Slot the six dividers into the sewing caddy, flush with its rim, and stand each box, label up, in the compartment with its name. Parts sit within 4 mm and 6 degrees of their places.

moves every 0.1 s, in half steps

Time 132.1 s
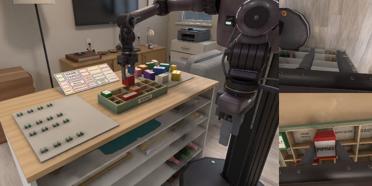C525 R483591502500600500573500568048e533499551 L556578352500600500428500431051e619489320

R500528500
R501526502
R503522500
R503528500
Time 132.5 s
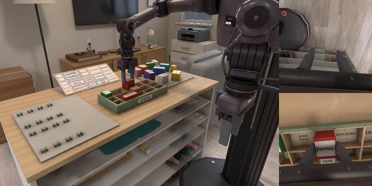C525 R483597502500600500573500568048e532501550 L556578352500600500428500431051e619489320

R503534500
R503532500
R500522500
R501512502
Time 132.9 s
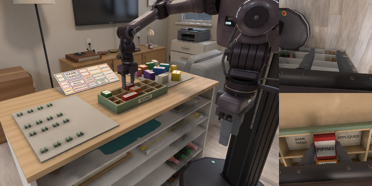C525 R483604502500600500573500568048e531504549 L556578352500600500428500431051e619489320

R503506500
hold
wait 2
R503500500500500500509
hold
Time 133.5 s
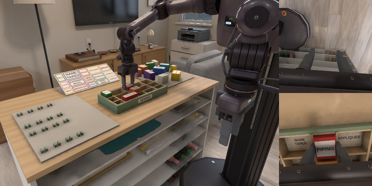C525 R483605502500600500573500568048e531504549 L556578352500600500428500431051e619489321

hold
hold
hold
hold
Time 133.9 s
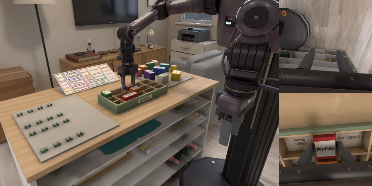C525 R483605502500600500573500568057e531504549 L556578352500600500428500431051e619489321

R500492500
R502482499
R505464503500502500500
R512440508500504500500
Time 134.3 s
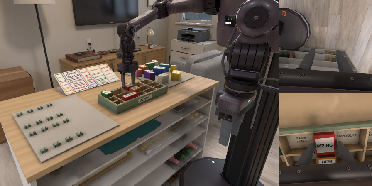C525 R483599502500600500574500567057e532503550 L556578352500600500428500431051e619489321

R527436519500510500512
R547452536500518500500
R567474553500526500500
R587490565500534500500
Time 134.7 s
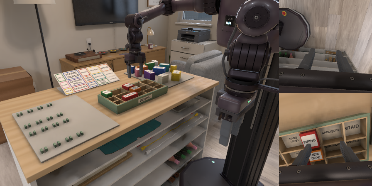C525 R495590511500600500584500555069e542499560 L556578352500600500428500431051e619489320

R595498571500536500500
R599498573500538500500
R600498574499538498500
R599500573499538498500
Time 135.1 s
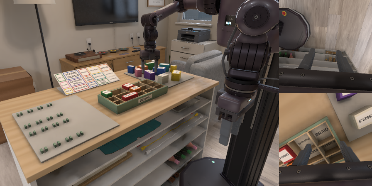C525 R516590528500600499596500528069e565495573 L556578352500600500428500431051e619489321

R599500573502538499500e617480527
R599500573502538499500e624484516
R599500573500538500500
R600498574500538500500
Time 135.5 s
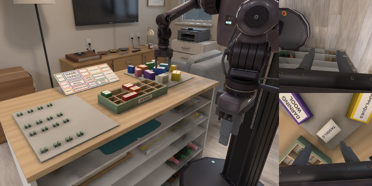C525 R538591544500600500600500499069e593490576 L556578352500600500428500431051e619488321

R599500573500538500500e623474477
R595500571500536500500e610476467
R584508562500532500500e590478466
R568520550500526500500e554482474
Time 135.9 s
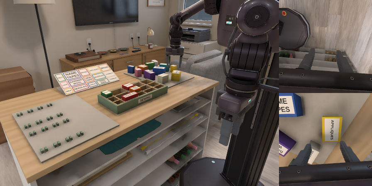C525 R557592559499600500596501473069e618484570 L556578352500600500428500431051e619488321

R546526534502518499500e516482488
R526524520502510499500e496482498
R509516508e491490502
R504506502
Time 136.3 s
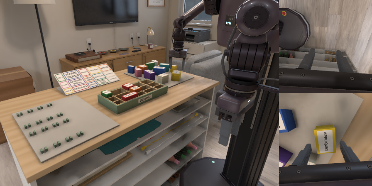C525 R562597563500600500594500467069e619481569 L556578352500600500428500431051e619489321

hold
hold
R503508500
R503520500
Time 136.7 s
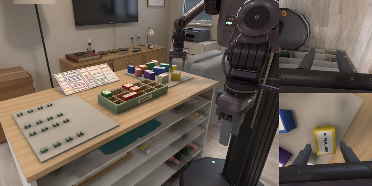C525 R562598563500600500594500467069e619481569 L556578352500600500428500431051e619489321

R503530500
R501532502
R501526502
R502516499
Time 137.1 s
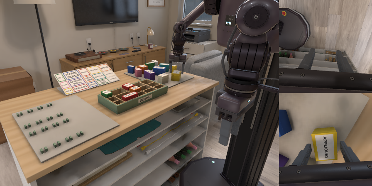C525 R562604563500600500594500467069e616483571 L556578352500600500428500431051e619489321

hold
R502500499
R503500500500500500483
hold
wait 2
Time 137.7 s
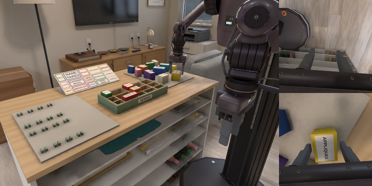C525 R562605563500600500594500467069e615484571 L556578352500600500428500431051e619489321

hold
hold
hold
hold
R502488499500500500497
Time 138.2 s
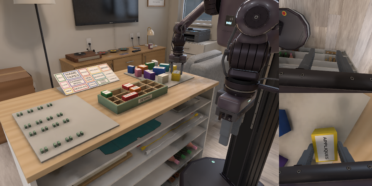C525 R562605563500600500594500467054e615484571 L556578352500600500428500431051e619489321

R502472499500498500500
R496446495498492501500e521482487
R487422488498482501500e524476485
R470414475500462500500e502476493
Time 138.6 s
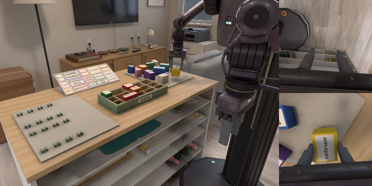C525 R560594561500600500596500474054e619479568 L556578352500600500428500431051e619488321

R451422463502442499500e473482508
R434448452500426500500e442498522
R423474445500414500500e417512530
R420492442500410500500e402520531
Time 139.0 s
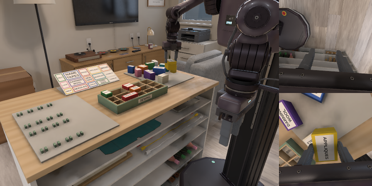C525 R547582551500600500596500527054e608478572 L556578352500600500428500431051e619488321

R422498441500408500500e394526524
R422498441500408500500e397532519
R424498441498410501500
R424498441498410501500
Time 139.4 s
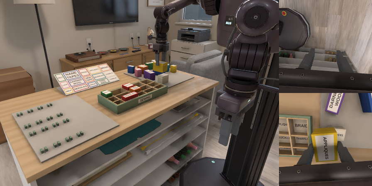C525 R529582538500600500556500583054e586485576 L556578352500600500428500431051e619489321

R423498443501408502500
R422498441501408502500
R422500441500410500500
R423498443498412501500
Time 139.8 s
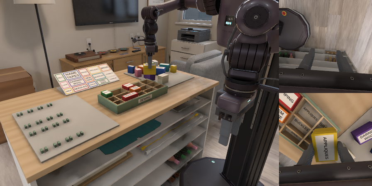C525 R511582525500600500489500599054e564493572 L556578352500600500428500431051e619489321

R428500446500414503500
R441514454501426502500
R454528463500444500500e439524463
R473532478500466500500
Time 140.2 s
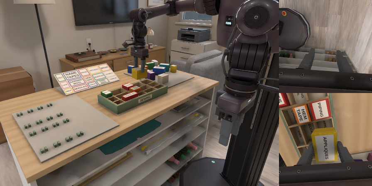C525 R498585515500600500438500579054e548501565 L556578352500600500428500431051e619489321

R488524492500482503500
R500514497
R503502500
hold
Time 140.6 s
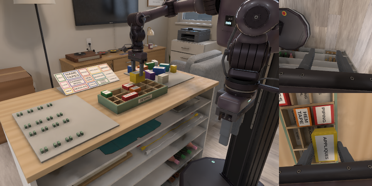C525 R496589514499600500432500573054e547502563 L556578352500600500428500431051e619489320

hold
R500506500
R500514500
R503522500
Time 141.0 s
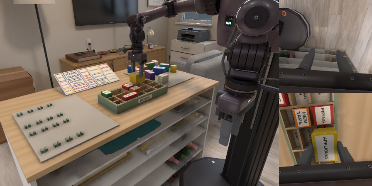C525 R495591513499600500432500574054e546502563 L556578352500600500428500431051e619489321

R503526500
R503524500
R503522500
R501528502
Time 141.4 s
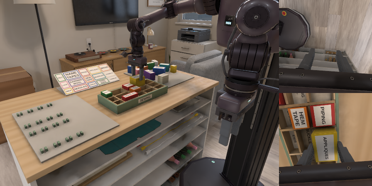C525 R496597513499600500432500574054e546504562 L556578352500600500428500431051e619489321

R501534502
R501532502
R500524500
R501512502
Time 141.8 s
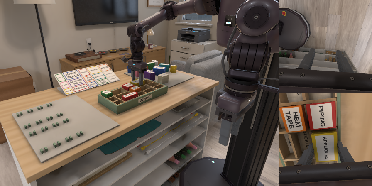C525 R495604514499600500432500574054e545506561 L556578352500600500428500431051e619489321

R503506500
hold
hold
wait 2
R503500500499498498509
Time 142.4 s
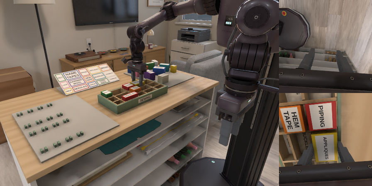C525 R495604514499600500432500574054e545506561 L556578352500600500428500431051e619489321

hold
R503500500500500500500
hold
hold
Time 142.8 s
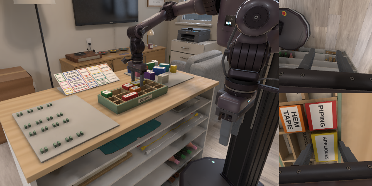C525 R495605514500600499432500573063e545506561 L556578352500600500428500431051e619489321

hold
R502492499
R503482500
R502464506500502500500
R503442513500506500500
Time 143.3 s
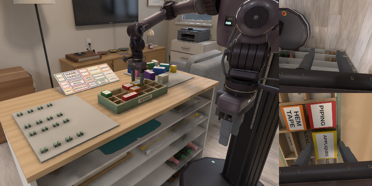C525 R495601514500600499432500574063e546505562 L556578352500600500428500431051e619489321

R505436530500516500506
R509452556500528500500
R510474581500538500500
R513490603500550500500
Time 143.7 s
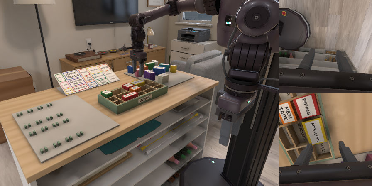C525 R497590526500600499448500586064e554499568 L556578352500600500428500431051e619489321

R514498616500556500500
R516500622502558499500
R516498622500558500500
R516498622500558500500
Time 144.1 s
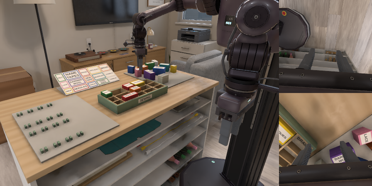C525 R499590552500600499490501599069e565493573 L556578352500600500428500431051e619489321

R518498620500558500500
R516500619500558500500
R515500617503558500500
R515498614503556500500
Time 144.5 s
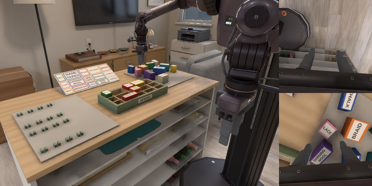C525 R502591579500600500534500594069e570490574 L556578352500600500428500431051e619489321

R515506602500550500500
R512520580500540500500
R509526553503526500500
R505522527503514500500
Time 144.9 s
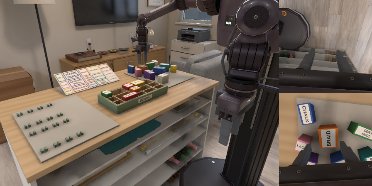C525 R504594597500600500561500579069e567492573 L556578352500600500428500431051e619489321

R504514510
hold
hold
hold
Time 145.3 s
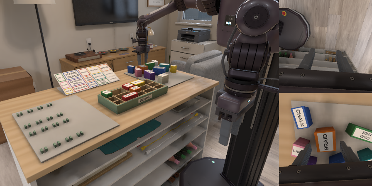C525 R505596599500600500563500578069e566492573 L556578352500600500428500431051e619489321

R503508497
R503518497
R504528499
R503532500
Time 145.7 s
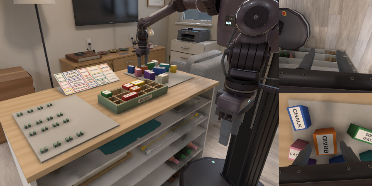C525 R505602599500600500563499578069e565494573 L556578352500600500428500431051e619489321

R502526499
R503516497
hold
hold
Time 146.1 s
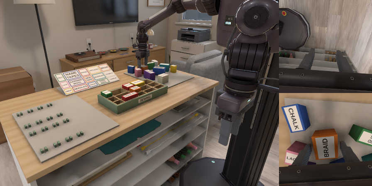C525 R505605599500600500563500578069e563495572 L556578352500600500428500431051e619489321

hold
R502498499498498501483
hold
R503500500500500500500
hold
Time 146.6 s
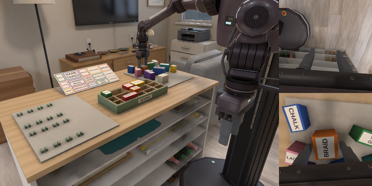C525 R505605599500600500562500578069e563495572 L556578352500600500428500431051e619489321

hold
hold
hold
hold
R502486499500500500497
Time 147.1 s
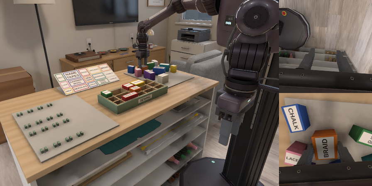C525 R505605599500600500562500578054e563495572 L556578352500600500428500431051e619489321

R502472499
R503446500
R503424497e526484509
R504420489500506500500e526486509
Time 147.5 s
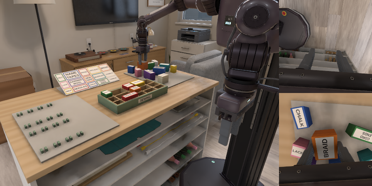C525 R505595599500600500562500578054e567492573 L556578352500600500428500431051e619489321

R504432475500516500500e524490506
R505460451500534500500
R508486424500552500500
R508494397500568500500
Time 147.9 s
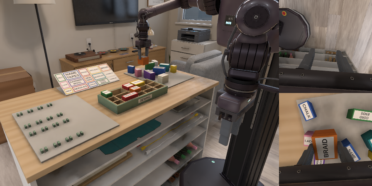C525 R506585588500600500580500560054e574489575 L556578352500600500428500431051e619488321

R509496380500580500500
R509498374500586500500
R511498373498588501500
R511498373497588500500
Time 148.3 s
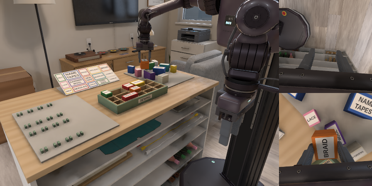C525 R507585562500600501600500502054e575489575 L556578352500600500428500431051e619488321

R509498374497588500500
R508500379500584500500
R509502389500578500500
R507508411497562500500
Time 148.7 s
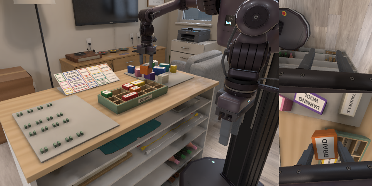C525 R509585535499600500582501443054e567492574 L556578352500600500428500431051e619488321

R508516440499544498500
R506518468500524500500
R502514487498510501500
R502506499
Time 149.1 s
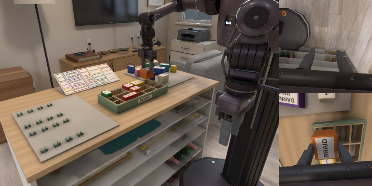C525 R510589526500600500568500426054e562495572 L556578352500600500428500431051e619488321

hold
hold
hold
R502506499
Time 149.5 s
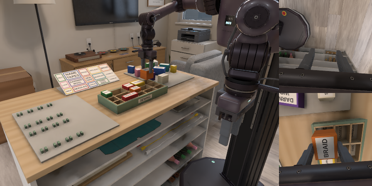C525 R510589526499600500567500426054e562495572 L556578352500600500428500431051e619488321

R502516499502500499500
R502524499
R500528500
R500526500
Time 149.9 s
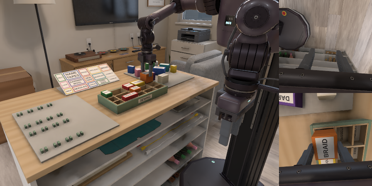C525 R510595526500600500567500426054e560496571 L556578352500600500428500431051e619488321

R503522500
R503526500
R502534499
R502532499
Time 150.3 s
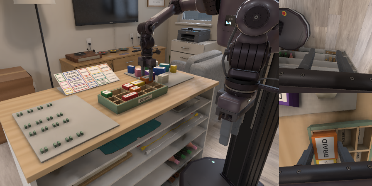C525 R510602526500600500567500426054e558498570 L556578352500600500428500431051e619488321

R502522499
R503512500
R504506502
hold
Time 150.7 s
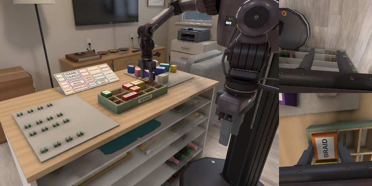C525 R510605526500600500568500426054e557498570 L556578352500600500428500431051e619488321

hold
hold
R500498500
hold
hold
R503498500
R503500500500500500509
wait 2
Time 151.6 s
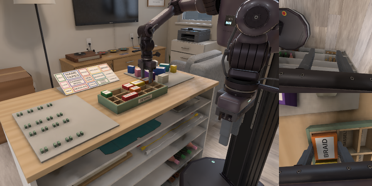C525 R510605526500600500568500426054e557499570 L556578352500600500428500431051e619488321

hold
hold
R503492500
R503482500
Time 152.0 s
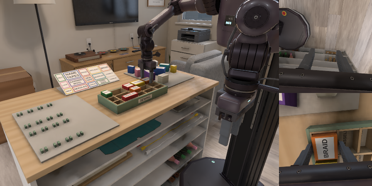C525 R510604526500600500568500426063e557498570 L556578352500600500428500431051e619488321

R502460506500498500500
R505438514500494500500
R509438535500488500500
R515454559500482500482
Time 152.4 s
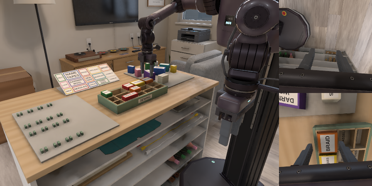C525 R510593530500600500571500430063e563494572 L556578352500600500428500431051e619488321

R519474585500474500500
R523490605500468500500
R525500616500464500500
R524500618500462500500
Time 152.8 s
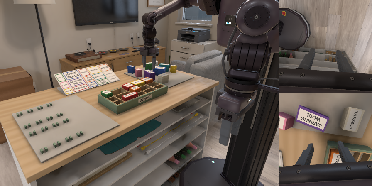C525 R514590552500600500585500448050e576487575 L556578352500600500428500431051e619488321

R525498619500462500500e537482502
R525498619501462502500e534488502
R524498618501462502500e521486500
R524498618501462502500
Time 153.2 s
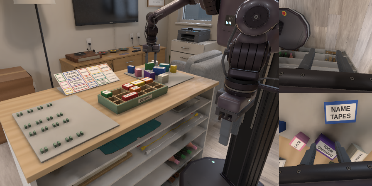C525 R519590579500600500597500474045e583483576 L556578352500600500428500431051e619488321

R526498618500462500500
R526498618500464500500
R524498618501462502500
R524498618501462502500
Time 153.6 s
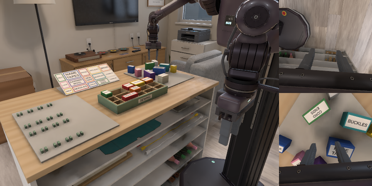C525 R524590605500600499600500502045e581481575 L556578352500600500428500431051e619488321

R527500615502464499500
R525500611502464499500
R521508596501470502500
R516522576501476502500
